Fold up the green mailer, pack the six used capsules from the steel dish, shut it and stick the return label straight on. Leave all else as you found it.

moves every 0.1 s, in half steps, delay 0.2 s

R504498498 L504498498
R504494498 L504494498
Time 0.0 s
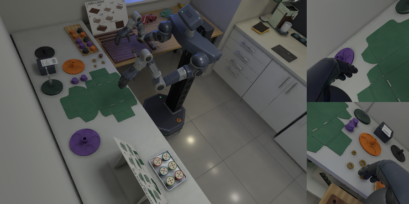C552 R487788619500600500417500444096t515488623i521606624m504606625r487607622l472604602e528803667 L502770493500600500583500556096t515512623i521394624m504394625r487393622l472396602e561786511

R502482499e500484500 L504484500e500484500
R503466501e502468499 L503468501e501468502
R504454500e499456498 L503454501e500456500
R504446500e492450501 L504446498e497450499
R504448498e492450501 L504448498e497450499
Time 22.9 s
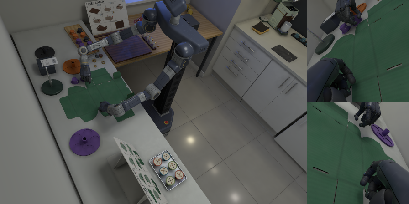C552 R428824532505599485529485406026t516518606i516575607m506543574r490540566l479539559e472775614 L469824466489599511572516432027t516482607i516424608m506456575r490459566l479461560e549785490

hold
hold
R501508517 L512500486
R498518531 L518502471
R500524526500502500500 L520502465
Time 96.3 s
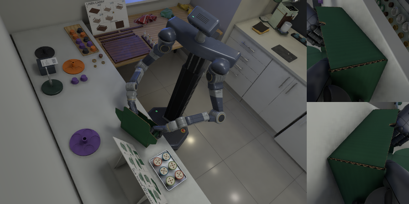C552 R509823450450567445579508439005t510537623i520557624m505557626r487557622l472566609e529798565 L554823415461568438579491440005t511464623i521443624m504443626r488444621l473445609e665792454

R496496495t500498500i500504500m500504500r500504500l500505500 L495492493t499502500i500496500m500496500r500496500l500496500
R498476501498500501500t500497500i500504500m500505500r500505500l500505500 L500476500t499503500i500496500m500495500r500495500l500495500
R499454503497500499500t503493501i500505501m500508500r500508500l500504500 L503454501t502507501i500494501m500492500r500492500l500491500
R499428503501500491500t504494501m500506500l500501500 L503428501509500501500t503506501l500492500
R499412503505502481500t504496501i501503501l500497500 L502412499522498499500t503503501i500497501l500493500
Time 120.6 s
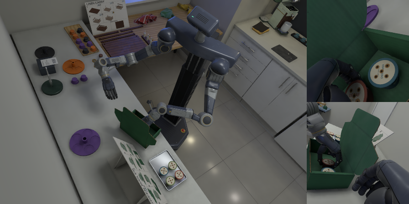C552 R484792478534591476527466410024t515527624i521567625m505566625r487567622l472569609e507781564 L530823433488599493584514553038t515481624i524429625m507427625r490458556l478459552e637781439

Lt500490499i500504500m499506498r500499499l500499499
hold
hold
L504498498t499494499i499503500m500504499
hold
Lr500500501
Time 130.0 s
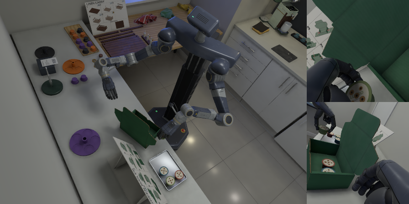C552 R484792478534591476527466410024t515527624i521567625m505566625r487567622l472569609e507782564 L563799416489599491580514558041t515484624i524426625m506430626r490457556l478458551e665775436

L413522542e416500488
L438552522e446516506
L471578508t500490499i500504500e481532521
L494584501t501489499m500507498e501534528
L501574497t501488499
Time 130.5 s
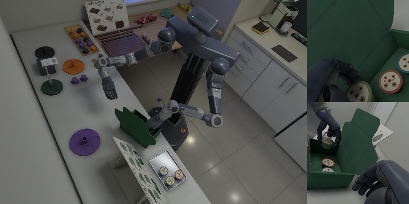C552 R484792478534591476527466410024t515527624i521567625m505566625r487567622l472569609e507782564 L544810426489599493584513553041t514484624i524426625m506430626r490457556l478458551e650778435

L504554498
L504534500500500500500i499505499
L503516501
hold
Lt500490498i500503499
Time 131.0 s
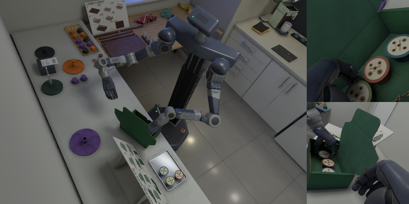C552 R484792478534591476527466410024t515527624i521567625m505566625r487567622l472569609e507781564 L544823425488599493584514553040t515483624i524427625m506430626r490457556l478458551e651783440

Lt500492499i500502500m500506499
Lt500494499m500504499
L502498499t500498500i500501500m500502500
Lt500501500i499500500m500499500
Lt500502500i500498500m500498500
Lt500503500i500497500m500497500
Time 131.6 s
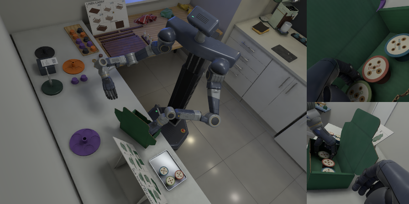C552 R484792478534591476527466410024t515527624i521567625m505566625r487567622l472569609e507781564 L544823425488599493584514553042t515485624i524426625m506429626r490457556l478458551e651783440

Lt500504500i500496500m500496500
Lt500510500i500489500m500485499r500502503l500501501
Lt500512500i500486500m500482499r500503504l501502505
Lt500508500i500489500r500502506l500501504
Ll500501503
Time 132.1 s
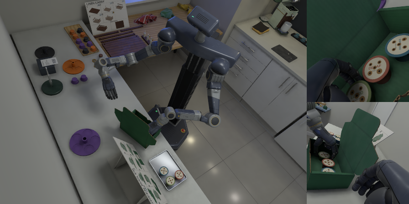C552 R484792478534591476527466410024t515527624i521567625m505566625r487567622l472569609e507781564 L544823425488599493584514553066t515495624i524414626m506414625r490459559l478460553e651783440

Ll500500502
Lr500500502
Lr500500502l501500502
Lr500500502
L503498501r500500502l500500502
hold
L503496501r500500501
hold
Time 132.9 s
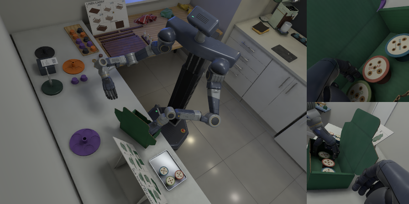C552 R484792478534591476527466410024t515527624i521567625m505566625r487567622l472569609e507781564 L544823425488599493584514553075t515498624i524409626m506408625r490460565l478460559e651783440

L501490502
L501454502
L504416500e491466469
L518406497e503460466
L535414491e518466475
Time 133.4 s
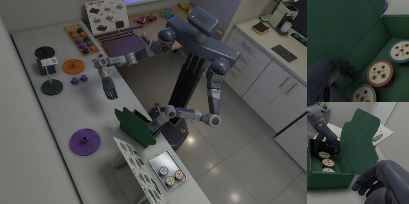C552 R484792478534591476527466410024t515527624i521567625m505566625r487567622l472569609e507781564 L544813425488599493584514553075t515498624i524409626m506408625r490460566l478460559e650779437

L563440479e549480492
L586468467e577492508
L590486450e583494516
L583492436e573490517
L572498425500498500500e560486513
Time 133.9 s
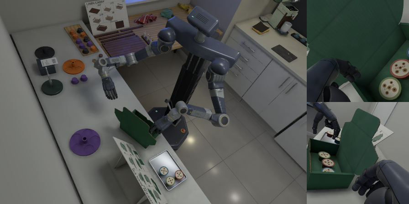C552 R484791478534591476527466410024t515527624i521567625m505566625r487567622l472569609e507782564 L561799418488599492584514553075t515498624i524408626m506408625r490460566l478460559e665775436

L562502417
L548504410500498500500
L532506403
L511506399500498500500
L492508401e464474468
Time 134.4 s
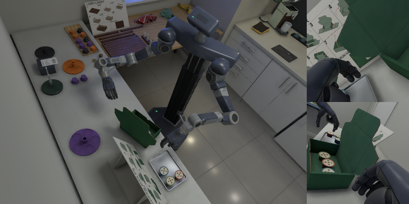C552 R484791478534591476527466410024t515527624i521567625m505566625r487567622l472569609e506782564 L576800394488599493583514554075t515498624i524408626m506408625r490460566l478460559e676771438

L485514404e455474467
L484520411497498499500e451480471
L487534429e453494481
L490546446498498501500e458504490
L493556459
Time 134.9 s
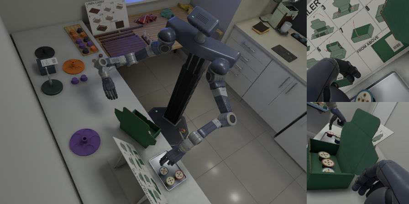C552 R484792478534591476527466410024t515527624i521567625m505566625r487567622l472569609e507781564 L573806368489599493583513555075t515498624i524408626m506408625r490460566l478460559e665765430

L495554469
L496534486
hold
L502500504
hold
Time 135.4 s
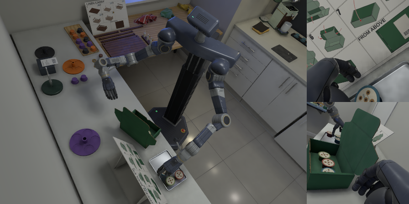C552 R484792478534591476527466410024t515527624i521567625m505566625r487567622l472569609e507782564 L572816361489599492582514555075t515498624i524408626m506408625r490460566l478460559e658768430

L501502502t500495500i500503500m500504500
L501518502i500504500m500505500
L501534502t500495500i500504500m500505500
L501528502t500495500i500504500m500505500
L502512504t500495500i500504500m500505500
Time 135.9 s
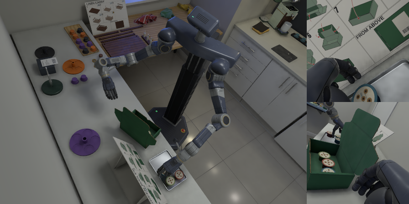C552 R484792478534591476527466410024t515527624i521567625m505566625r487567622l472569609e507782564 L572820361489599492582514555066t515494624i523412626m506413625r490460566l478460559e657769431

Lt500495500i500504500m500505500
Lt500495500i500504500m500505500
L501498502t500496500i500504500m500505500
Lt500496500i500505500m500505500
Lt500496500i500505500m500505500
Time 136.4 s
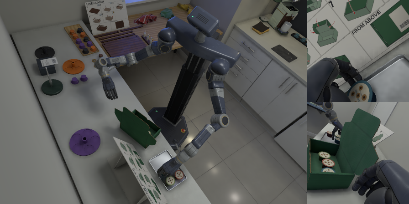C552 R484791478534591476527466410024t515527624i521567625m505566625r487567622l472569609e507782564 L572822361489599492582514555052t515486624i523419626m506421625r490460566l478460559e657770431

Lt500501500i500505500m500499500
Lt500501500i500501500m501500500
L501496502t500495500i500501500m500502500
L501486502t501489499i500502499m500505499r500500497l501500498
L501474502t501487498i500505499m500506499
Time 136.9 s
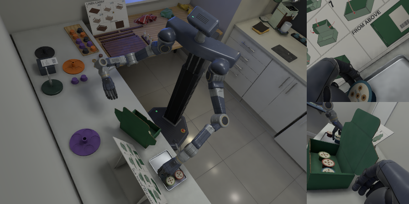C552 R484792478534591476527466410024t515527624i521567625m505566625r487567622l472569609e507782564 L572822361489599492582514555047t515485624i524423626m506423625r490460566l478460559e657770431

L503452501t501491499i499506499r500500497l501499497
L502438504t500491499i499508499m500506499r500500497e509472485
L503458503l500500498
L501486502r500500497l500500498
Lt501490499l500500498
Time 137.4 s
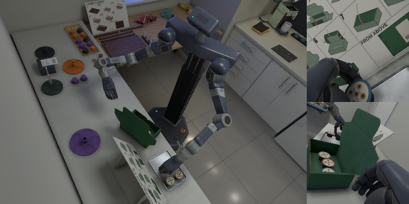C552 R484792478534591476527466410024t515527624i521567625m505566625r487567622l472569609e507782564 L572811361489599492582514555041t515481624i524424625m506427625r490460561l479460555e660766429

Lr500499497l500499498
L503494507
L509468535r500499498l500499498
L516444567
L519450590500502500500e555500517
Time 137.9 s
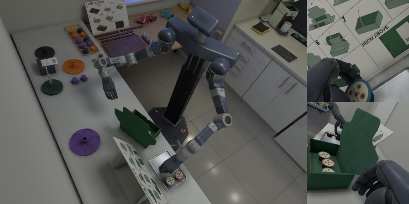C552 R484792478534591476527466410024t515527624i521567625m505566625r487567622l472569609e507782564 L572808364489599492582514555040t515481624i523424625m506427625r490459558l478459552e662766430

L519470601r499499499l500500499e552510524
L518484603e545518529
L513490606502502499500e535522531
L495492605e516520521
L474492602502502499500e495518509
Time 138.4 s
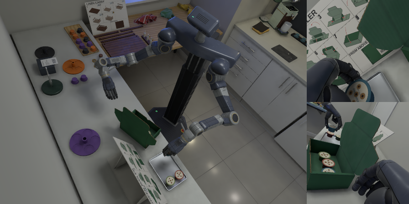C552 R484791478534591476527466410024t515527624i521567625m505566625r487567622l472569609e507782564 L576800391488599492583514554040t515481624i523425625m506427625r490458556l478458551e676769437

L455494598e472516497
L444496592502502499500e453512487
L434498585e440510482
L427498577500502500500e428508479
L421498569t499490498i500505500r500499499e414504478
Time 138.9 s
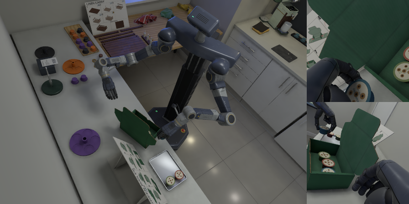C552 R484792478534591476527466410024t515527624i521567625m505566625r487567622l472569609e507781564 L564799416489599493584514553040t515481624i523425625m506427625r490458556l478458551e667773436

L416500562e407500481
L413502557e403494487
L411502556e402492494
L411502556e400490500
L415506554e403488507
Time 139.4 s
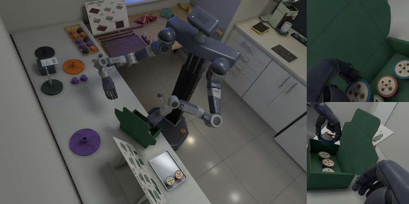C552 R484791478534591476527466410024t515527624i521567625m505566625r487567622l472569609e507781564 L539799433489599493584513553040t514481624i524424625m506427625r490457556l478458551e642773432

L423520548e420496517
L436538538t501490499i499506499e440504522
L465554520
L490560502
L503550497
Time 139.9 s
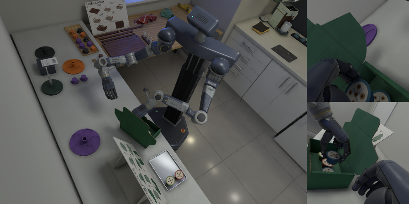C552 R484792478534591476527466410024t515527624i521567625m505566625r487567622l472569609e507782564 L520808444489599493584513553040t514481624i524425625m506427625r490457556l478458551e622773436

L506532498
L504514500
L503504501
hold
hold
